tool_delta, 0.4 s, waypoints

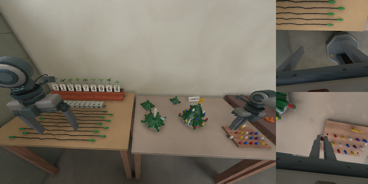R 632 546 363, 0 100 0, 100 0 -2, 12. L -343 358 235, 0 100 0, 99 0 12, 128. Base. Camera 1372, 0 58 82, 100 0 0

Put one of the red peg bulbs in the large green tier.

R494348451500500478499 L500500500 B500500500
